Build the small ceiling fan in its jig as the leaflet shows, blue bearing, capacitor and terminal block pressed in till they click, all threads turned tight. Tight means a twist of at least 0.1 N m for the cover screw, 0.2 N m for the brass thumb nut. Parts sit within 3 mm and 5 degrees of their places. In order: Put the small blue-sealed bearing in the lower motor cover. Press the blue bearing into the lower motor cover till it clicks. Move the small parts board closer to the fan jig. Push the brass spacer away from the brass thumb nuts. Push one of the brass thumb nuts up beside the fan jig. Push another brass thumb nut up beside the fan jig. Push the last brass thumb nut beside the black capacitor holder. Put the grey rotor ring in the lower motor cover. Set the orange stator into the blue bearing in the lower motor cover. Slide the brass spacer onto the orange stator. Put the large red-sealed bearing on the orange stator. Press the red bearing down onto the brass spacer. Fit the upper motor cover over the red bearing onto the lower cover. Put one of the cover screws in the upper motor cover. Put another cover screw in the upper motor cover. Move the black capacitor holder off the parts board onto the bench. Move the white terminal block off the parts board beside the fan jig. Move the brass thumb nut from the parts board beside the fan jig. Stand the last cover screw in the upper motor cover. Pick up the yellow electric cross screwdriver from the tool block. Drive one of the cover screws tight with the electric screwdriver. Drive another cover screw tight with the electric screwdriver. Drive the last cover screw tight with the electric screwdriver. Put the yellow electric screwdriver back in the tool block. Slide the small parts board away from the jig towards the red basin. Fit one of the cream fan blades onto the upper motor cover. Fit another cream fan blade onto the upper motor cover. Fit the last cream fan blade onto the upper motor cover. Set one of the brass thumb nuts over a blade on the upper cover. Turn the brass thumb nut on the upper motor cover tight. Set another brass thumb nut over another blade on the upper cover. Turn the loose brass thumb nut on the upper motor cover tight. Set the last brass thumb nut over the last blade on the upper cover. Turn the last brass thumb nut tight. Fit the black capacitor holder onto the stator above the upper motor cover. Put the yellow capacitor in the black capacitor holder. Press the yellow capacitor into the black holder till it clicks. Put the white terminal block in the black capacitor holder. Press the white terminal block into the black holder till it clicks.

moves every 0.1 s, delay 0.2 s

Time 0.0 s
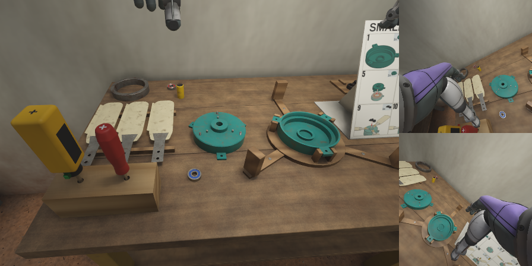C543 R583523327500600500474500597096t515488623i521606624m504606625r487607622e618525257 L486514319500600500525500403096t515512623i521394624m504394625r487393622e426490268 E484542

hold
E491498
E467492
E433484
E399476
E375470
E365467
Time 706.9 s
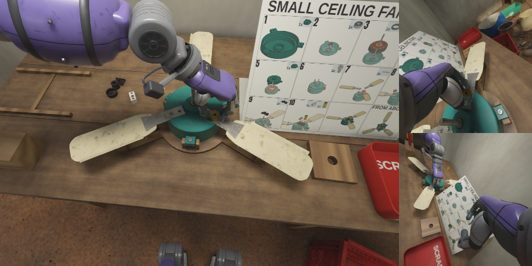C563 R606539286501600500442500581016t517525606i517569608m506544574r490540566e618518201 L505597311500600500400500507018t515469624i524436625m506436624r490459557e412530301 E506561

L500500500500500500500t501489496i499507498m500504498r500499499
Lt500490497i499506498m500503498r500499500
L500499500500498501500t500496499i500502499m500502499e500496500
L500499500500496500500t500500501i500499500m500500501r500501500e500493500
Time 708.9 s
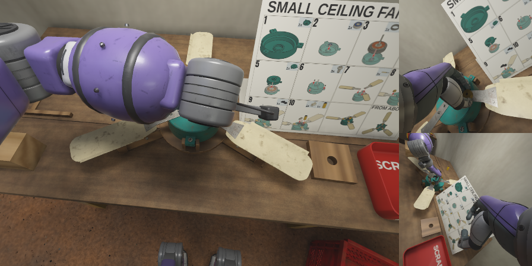C563 R606540287501600500441500581016t517525606i517569608m506544574r490540566e618518201 L506597312501600500490500401021t514472624i524437625m507435625r490460566e429551303 E506561

L499500500499549500500m500507498r500500497
L499500500499555500500r500500497e464476488
L499501500499553500500i498510497m500507497
L499501500499549499500r500500497e486472497
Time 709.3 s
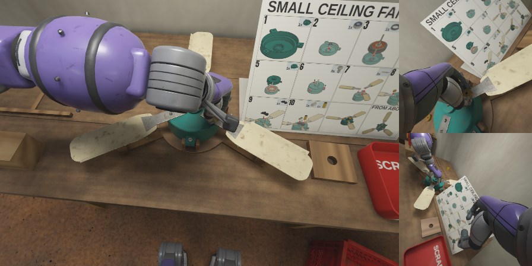C563 R606539287501600500441500581016t517525606i517569608m506544574r490540566e618518201 L506597311500600500440500420018t515469624i524436625m506436625r490460563e415545301 E506561

L500501501500542499500
L500500501500539499500r500499497
L500500501500536500500
L500500501500526500500t501491498i499505499m500504499r500500499
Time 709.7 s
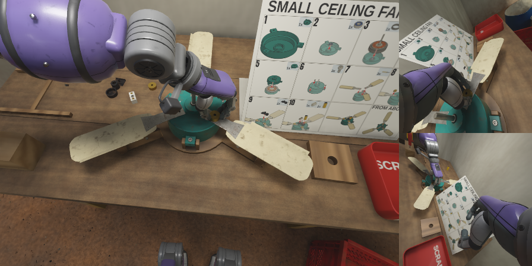C563 R606539286501600500442500581016t517525606i517569608m506544574r490540566e618518201 L505597311500600500403500476018t515469624i524436625m506436624r490460559e409534299 E506561

L501499500t500499500i500501500m500501500r500501501
L500499500500496500500t500501500i500499500m500499500
L500500500500481500500t500501500i500498500m500498500
L499500500500470500500t500501500i500498500m500497500r500500501
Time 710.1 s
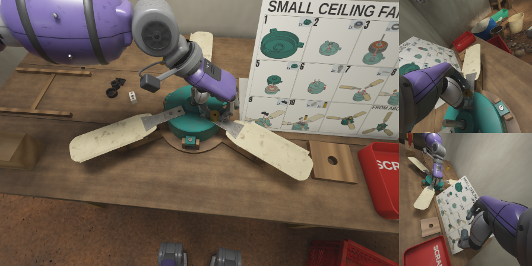C563 R606539286501600500442500581016t517525606i517569608m506544574r490540566e618518201 L505596311500600500401500513019t515470624i524436625m506436625r490460557e411534300 E506561

L500500499500464500500t500502500i500497500m500497500e494517494
L501500499500459500500e497535493
L500500500500454500500t500502500i500498500r500500501
L501499501501449500500t500502500r500500504
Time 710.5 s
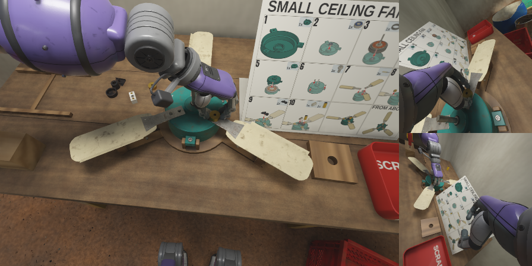C563 R606539287501600500441500581016t517525606i517569608m506544574r490540566e618518201 L505596311499600500403499476024t515472624i524433626m506432625r490460559e409535299 E506561

L501499501501446499500t500502500r500500505
L502500500501446499500t500499500i500502500m501500501r500500506
L501500499500453500500t500496500i500506500m501504501e543518512
L501500499500461501500
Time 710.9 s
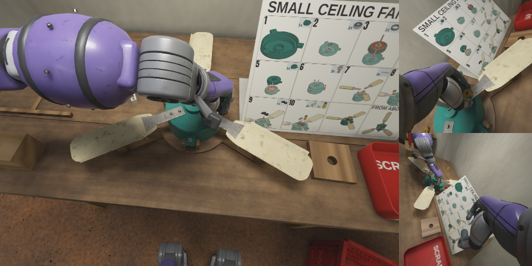C563 R606539287501600500442500581016t517525606i517569608m506544574r490540566e618518201 L505597311500600500441500419028t515474624i524431626m506431625r490460562e415548300 E506561

L500500500500478501500t500496500i500505500m500505500
L500501500500495501500t501499499i499502499m500502499
L499502500500512501500t501491498i499505499m499505498r500500498
L499501499500525501500t502484495i498508497m499508496r500500497
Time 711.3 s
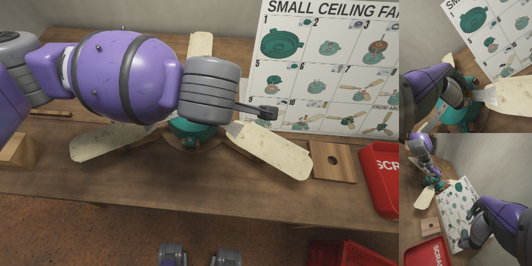C563 R606539286501600500442500581016t517525606i517569608m506544574r490540566e618518201 L506596311501600500491500400021t514471624i524436626m507434626r490460566e429554302 E506561

L499501500500538501500t502481494i498510497m500509496e464483493
L499501500500548500500t501481494i498511497m500509497r500500497
L499501500500553500500r500500497
L499501500499555500500e468477490
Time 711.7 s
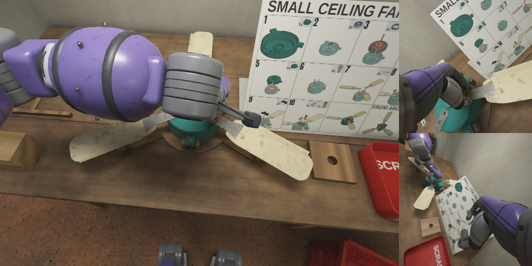C563 R606539286501600500441500581016t517525606i517569608m506544574r490540566e618518201 L506597311500600500461500408018t516470624i524437625m506436625r490460564e421551301 E506561

L499501500499551500500t500482494i499511496r500500497e482471497
L499501500499547499500
L499501501500543499500r500499497
L499500501500538499500
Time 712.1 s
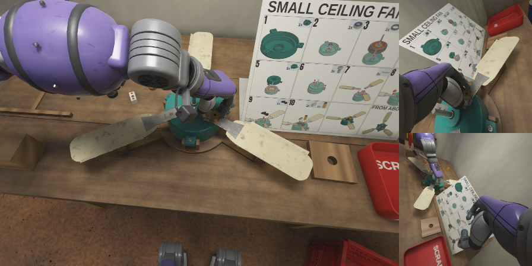C563 R606539287501600500442500581016t517525606i517569608m506544574r490540566e618518201 L506597311499600500409499459018t515469624i524437626m506436625r490460560e409541298 E506561

L500500501500528499500t501489497i499506498m500505498r500500499
Lt500498500i500501500m500501500r500501501
L500499500499497500500t500501500i500499500m500499500e499495500
L500499500499482500500t499501500i500499500m500498500
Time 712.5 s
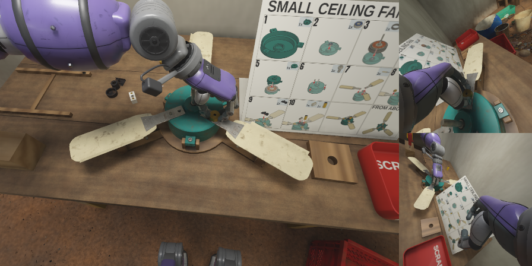C563 R606539286501600500442500581016t517525606i517569608m506544574r490540566e618518201 L505596311500600501401500510018t514469624i525437625m506436625r490459557e410537300 E506561

L500500500500471501500t500502500i500498500m500498500e493500496
L500501499500462501500t500502500i500498500m500498500e493521493
L500500499500456500500t500503500i499497500m500497500e498531493
L500500500501451499500
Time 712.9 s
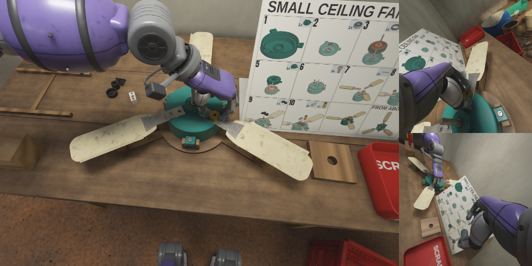C563 R606539287501600500441500581016t517525606i517569608m506544574r490540566e618518201 L505596311500600500400500491022t514471624i525435625m506434625r490460559e409536299 E506561

L501499501501448499500i500499500
L502499501501445500500i500499500r500500503
L502499500500446500500t501498500i500503500m500503500r500500508e544516515
L501500499501453500500t501496500i499506500m500505500
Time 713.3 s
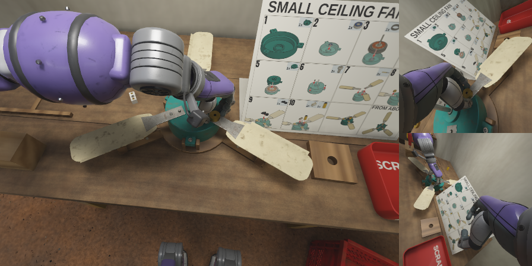C563 R606539287501600500442500581016t517525606i517569608m506544574r490540566e618518201 L505597311500600500428500431028t514474624i524432626m506431625r490460559e412548298 E506561

L500500500501463501500t501496500m500505500e537507510
L500501499500480501500t501496501i500504500m500505500
L500501500500496501500t501499500m500502499
L499502499500513501500t501491497i499506498m500504498r500499498
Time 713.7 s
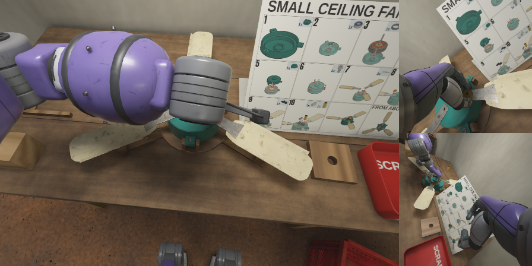C563 R606539286501600500442500581016t517525606i517569608m506544574r490540566e618518201 L506596311501600500486500401022t514472624i524436626m506435626r490460566e428554302 E506561

L499501499500527501500t502483494i498509496m500507496r500500497
L499501500499539500500i498509497m500507497r500500497
L499501500499549500500t501482494i498511497m500508497r500500497e458479489
L499500500500554500500r500500497
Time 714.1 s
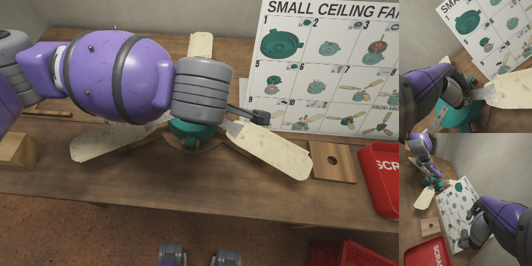C563 R606539287501600500441500581016t517525606i517569608m506544574r490540566e618518201 L506597311500600500474500403018t516470624i524437625m506436625r490460565e425552302 E506561

L499501500500555500500r500500497
L499501500499551500500r500500497e484473497
L499501500499547500500
L499500501499541499500t501484495r500499497
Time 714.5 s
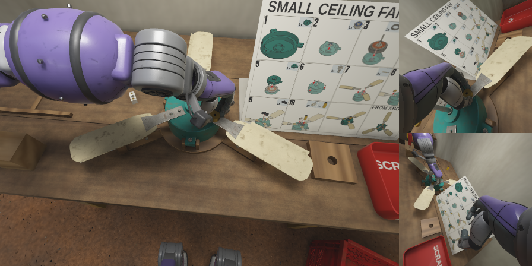C563 R606539286501600500442500581016t517525606i517569608m506544574r490540566e618518201 L506597311499600500417499444018t515469624i524437626m506436625r490460561e410544298 E506561

L500500501499537499500
L500500500500529499500
L500500500500515499500r500499499
Lt500486496i499509497m500507498r500499499
